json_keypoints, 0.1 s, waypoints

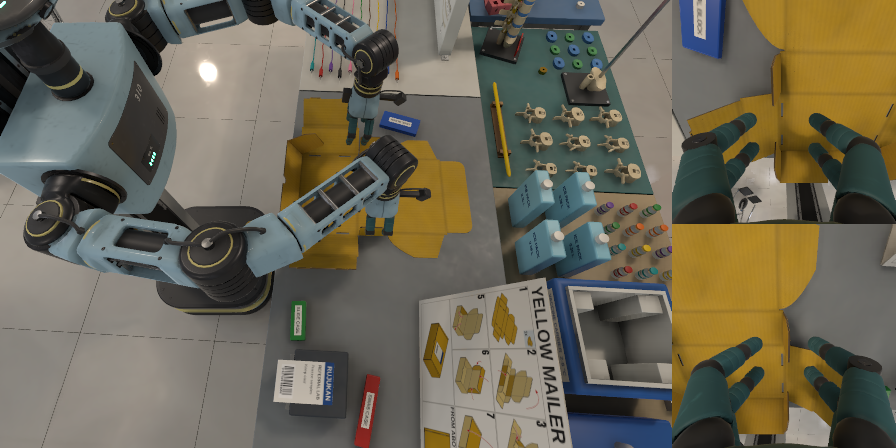R 590 -127 121, 0 1 -100, -3 -100 -1, 47, tips 19 -30 131, 19 33 131, -19 31 131, -19 -31 131. L 552 111 127, -11 -1 -99, -3 -100 1, 54, tips 19 34 131, 19 -36 131, -19 -36 131, -19 36 131. Base. Camera 505 -447 825, -1 40 -92, 100 0 -1
{"right": {"points": [590.6, -128.4, 241.1, 591.3, -94.0, 121.4, 589.3, -160.6, 120.8], "thumb": [18.7, -29.9, 131.5], "index": [18.6, 32.9, 131.5], "middle": [-18.6, 30.6, 131.3], "ring": [-18.6, -30.7, 131.3]}, "left": {"points": [565.3, 111.3, 245.8, 550.7, 73.8, 126.9, 552.9, 147.4, 126.2], "thumb": [18.7, 33.5, 131.3], "index": [18.6, -36.4, 131.1], "middle": [-18.6, -36.1, 131.2], "ring": [-18.6, 36.4, 131.2]}, "base": [0.0, 0.0, 0.000]}

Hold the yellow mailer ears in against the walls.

{"right": {"points": [589.9, -129.6, 241.1, 591.2, -101.3, 121.2, 589.4, -157.3, 121.0], "thumb": [18.7, -25.4, 131.4], "index": [18.6, 26.4, 131.5], "middle": [-18.6, 25.8, 131.2], "ring": [-18.6, -25.8, 131.2]}, "left": {"points": [575.8, 119.3, 245.7, 562.4, 90.0, 126.4, 564.1, 148.8, 126.3], "thumb": [18.6, 28.5, 131.2], "index": [18.6, -27.8, 131.2], "middle": [-18.6, -27.6, 131.2], "ring": [-18.6, 27.9, 131.2]}, "base": [0.4, 0.2, 0.001]}
